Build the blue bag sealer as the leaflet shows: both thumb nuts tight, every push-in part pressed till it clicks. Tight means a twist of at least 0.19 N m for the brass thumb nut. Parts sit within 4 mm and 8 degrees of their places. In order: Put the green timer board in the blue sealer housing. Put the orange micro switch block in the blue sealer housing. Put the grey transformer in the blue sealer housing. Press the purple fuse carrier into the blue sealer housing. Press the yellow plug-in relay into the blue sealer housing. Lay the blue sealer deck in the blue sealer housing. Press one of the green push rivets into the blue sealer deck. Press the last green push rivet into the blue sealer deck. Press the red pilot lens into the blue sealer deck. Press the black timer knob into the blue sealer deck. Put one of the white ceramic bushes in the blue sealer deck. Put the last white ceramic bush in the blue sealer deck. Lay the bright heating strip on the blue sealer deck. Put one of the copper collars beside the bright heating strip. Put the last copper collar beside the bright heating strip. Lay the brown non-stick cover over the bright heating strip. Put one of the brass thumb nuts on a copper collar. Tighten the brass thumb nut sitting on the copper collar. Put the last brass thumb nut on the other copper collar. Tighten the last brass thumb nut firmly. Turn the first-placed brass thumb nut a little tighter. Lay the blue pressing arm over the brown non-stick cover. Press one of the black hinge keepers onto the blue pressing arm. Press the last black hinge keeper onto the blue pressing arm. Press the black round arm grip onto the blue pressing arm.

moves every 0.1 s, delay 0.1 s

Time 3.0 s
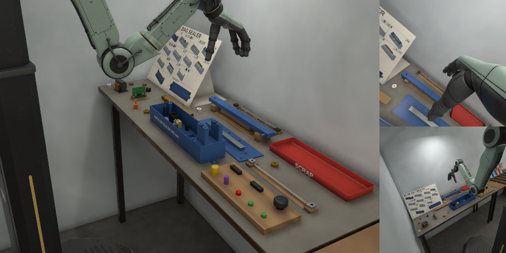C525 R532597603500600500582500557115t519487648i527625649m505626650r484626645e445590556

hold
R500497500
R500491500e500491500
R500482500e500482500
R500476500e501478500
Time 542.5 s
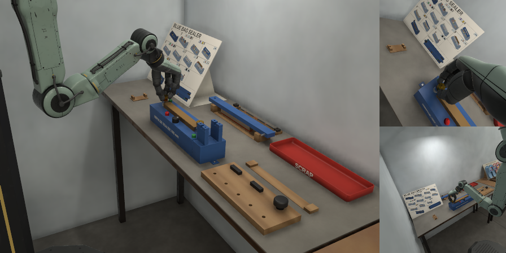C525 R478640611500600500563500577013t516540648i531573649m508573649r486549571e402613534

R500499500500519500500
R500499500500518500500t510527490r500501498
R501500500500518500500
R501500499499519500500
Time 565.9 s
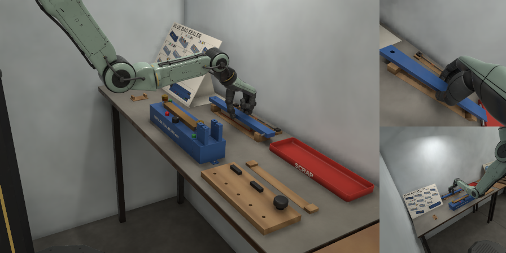C525 R548656608500600500587500550028t519535648i530582649m508582649r486549576e446600553

Rr500501497
Rr500501497
hold
R500498500r500501497
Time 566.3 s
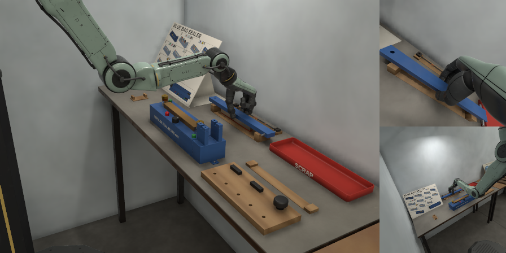C525 R548656608500600500587500550028t519534648i530581650m508581650r486549572e446600553

R500493500
R500487500
R500483500r500501498
R498481499
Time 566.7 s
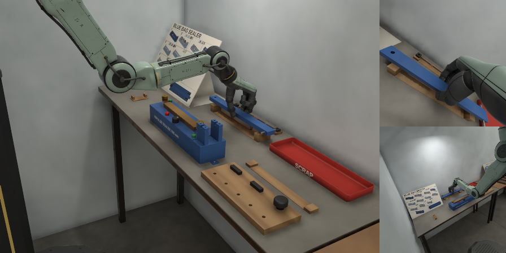C525 R548653608500600500587500550028t520534648i530581650m508581650r486550569e446600553

R494478497
R487476494
R474477487
R462479481
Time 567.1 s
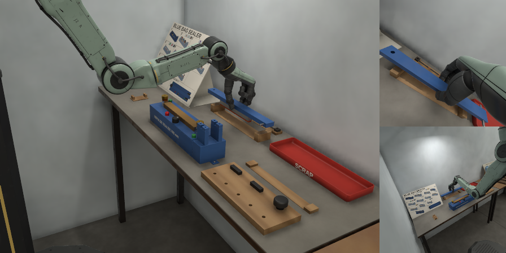C525 R545644606500600500587500549028t520534648i530581650m508581650r486551567e444602552

R456481478
R456481478500500500500
R456482479
R456482479500499501500
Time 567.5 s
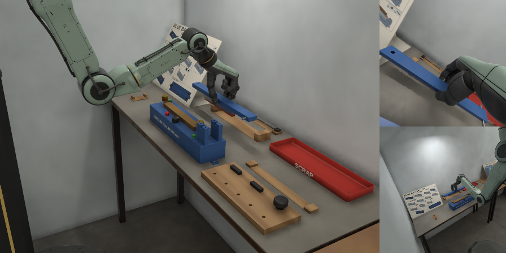C525 R528636597502600501587498549028t520534648i530581650m508581650r486551567e429608545

R456483478500499501500
R456484478
R456487478
R458491479
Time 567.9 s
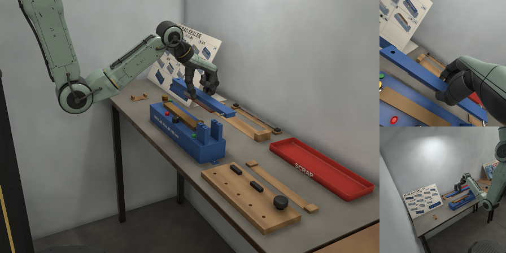C525 R509628588502600501587497550028t520534648i530581650m508581650r486551567e414612538

R471501486500500500500t503534487r500501500
R487509493
R496508498
R499502500499500501500
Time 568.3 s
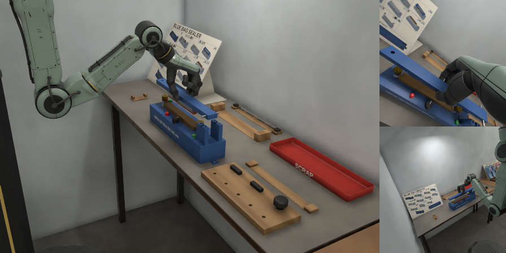C525 R496628581503600502587497550028t519534648i530581650m508581650r486552567e401613533

hold
hold
hold
R500499500
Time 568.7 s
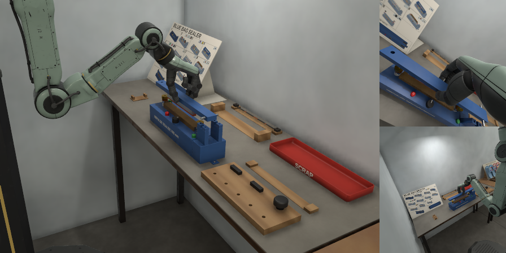C525 R496629581502600501587498550028t519534648i530581650m508581650r486552567e401613533

R501500500500500501500
R501501500497500507500
R501502500495499512500
R502502501495499511500
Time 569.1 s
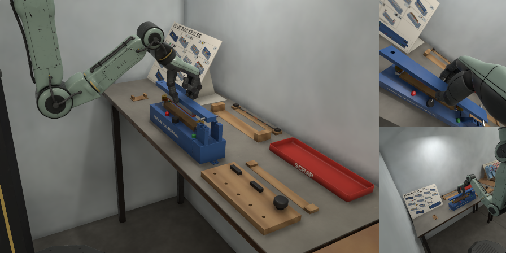C525 R496630581497600499587503550028t519534648i530581650m508581650r486552567e404613534

R502501501496499508500
R500501501t502534487
R499501500500500501500
R499502499
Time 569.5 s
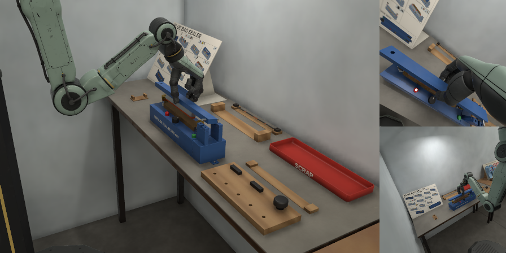C525 R496631581485599493585516550028t519534648i530581650m508581650r486552567e412613538

R500502500
R503501502
R504499502
R502499501502500496500
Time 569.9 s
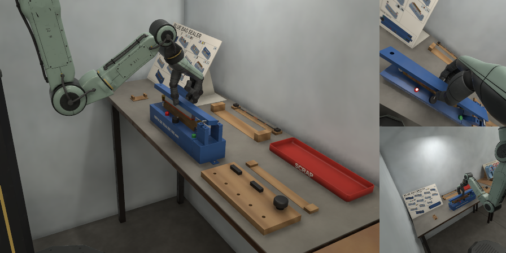C525 R496633582485599494585516550028t519534648i530581650m508581650r486552567e412613537

R498500499504500493500
R497500498504500494500
R498500499503500495500
R498501499502500495500
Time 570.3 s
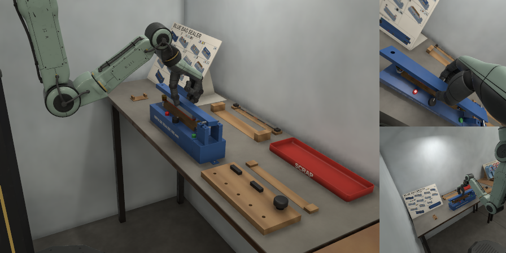C525 R496633582492600498586508550028t519534648i530581650m507581650r486552567e407613535

R497502499502500495500
R497501499502499496500
R498500499502499497500
R500500498
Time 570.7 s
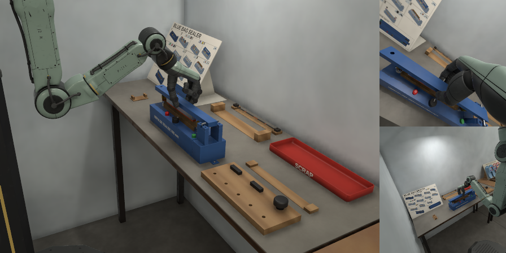C525 R496634581499600501586500551028t519534648i530581650m507581650r486552567e400613533

R501500498
R501500498
R501500497
R500500498
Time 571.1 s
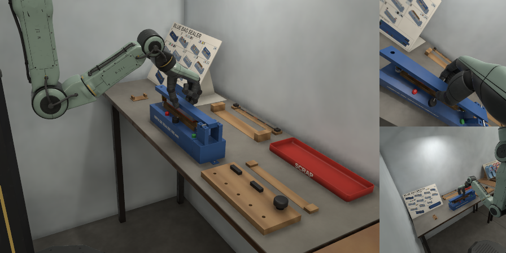C525 R496635581500600502586499551028t519534648i530581650m508581650r486552567e399613532

R500501499
hold
hold
R500499500
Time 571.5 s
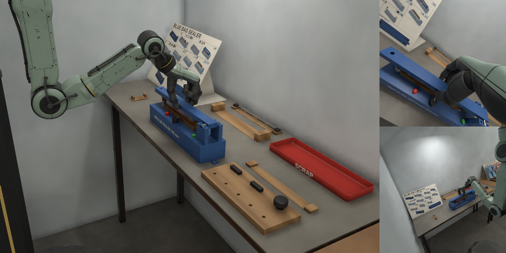C525 R496635581500600502586499551028t519534648i530581650m508581650r486552567e399613532

hold
hold
R501499499500501500500
hold
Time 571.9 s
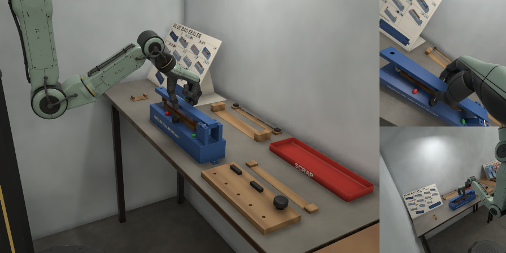C525 R496635581500600502586499551028t519534648i530581650m508581650r486552567e399613532

R501500499
R500502499t501526491i499486496m500486495
Rt500509498i500495499m500495499
Rt500499500i500501500m500501500
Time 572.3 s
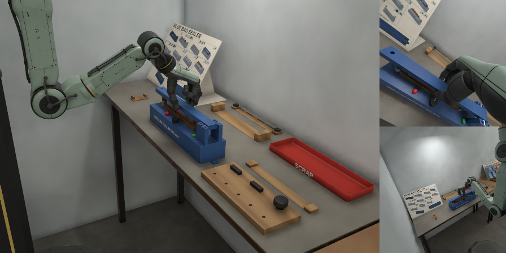C525 R496636581500600502586499550028t519534648i531581650m508581650r486552567e399613532

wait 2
Rt499500500i500501500m500501500
Rt500498500i500503500m500503500
Rt500492500i500507500m500507500r500498503
Rt500491500r500497507
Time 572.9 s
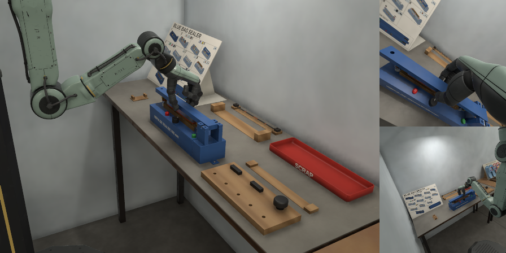C525 R496636581500600502586499550034t519531649i531584650m508584650r486552567e399613532

Rt500494500i500503500m500503500r500497508
R500498500t500499500i500499500m500499500r500498508
R501485499r500499506
R503474495t500503500m500498500r500500504
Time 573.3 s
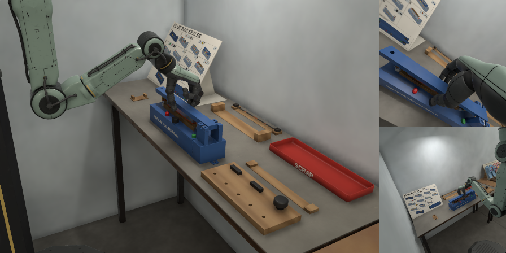C525 R496636581500600502586499550046t519524649i531589650m508589650r486549576e399613532

R511479482t500506500i500496500m500495500
R519490469t500505500i500495500m500494500
R524497460500501500500t500505500i500495500m500494500
R526500456t500504500i500495500m500496500
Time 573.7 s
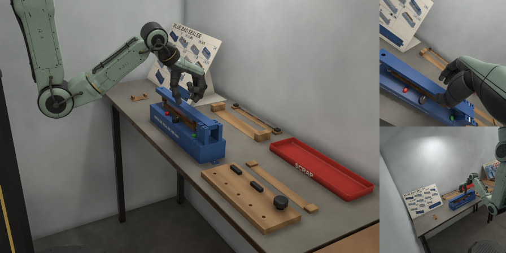C525 R501628573500600502586499550037t519529649i531585650m508584650r486548579e405613534

R527500456499501500500t500504499i500498499m500498499
R526500457t501515496i499492498m500492497r500500497
R526501457499501500500t500499500i501500500m500499500r500500501
R526500456499502500500t501507499i500496500m500496499r500500499
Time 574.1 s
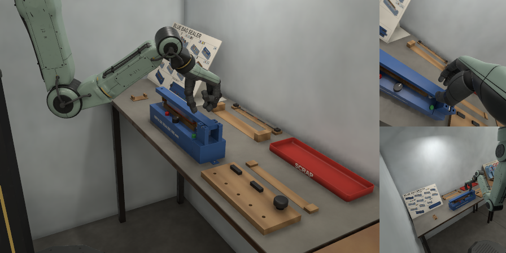C525 R512628554500600502587499549025t520535648i530580649m508579649r486549579e413612533

R526501456t499493502i501502501m500504501r500500502
R526503456
R525507457499501500500m500503501
R525511459
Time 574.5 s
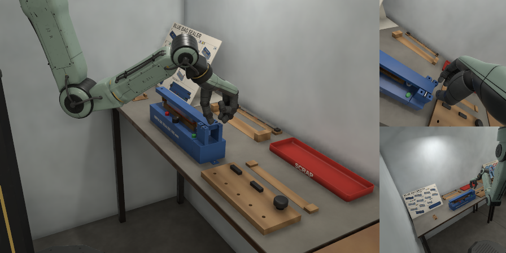C525 R524629534500600502588499548025t519535648i531579650m508579649r486548580e425610528

R524515460498501499500
R524518460
R524520460499501500500
R524521460499502500500
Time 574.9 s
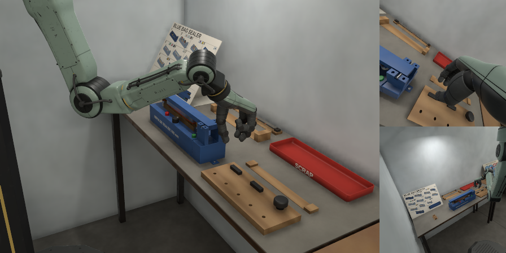C525 R535635516500600501588500547028t519533649i531579650m508580650r486549580e434607522

R524521461
R523520462
R520517465499501499500
R517514471
